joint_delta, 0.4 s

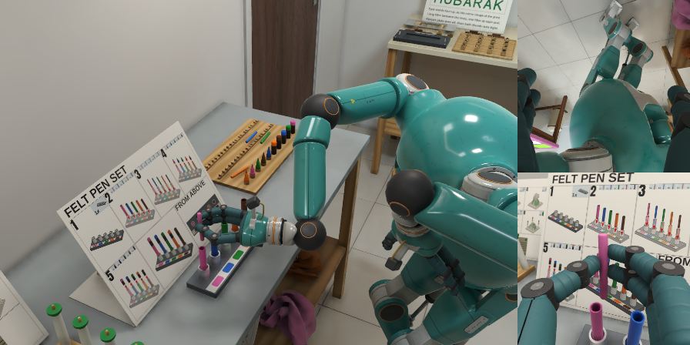R joints 136 3 -115 69 -141 95 32, 654 107 168, 95 -30 -4, -30 -95 4, 4, tips 0 -11 145, 12 10 146, -12 9 147. L joints 124 120 -74 131 -39 104 -8, 248 320 210, -34 -24 -91, 60 -80 -1, 126, tips 0 75 145, 12 -74 147, -12 -74 147. Torso joints 372. Base. Camera 628 976 888, -9 -82 -56, -99 11 0

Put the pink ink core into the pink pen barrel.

R488474492458491490492496t500511495i500491496m500490496 L500500499500500500499500 B500500500
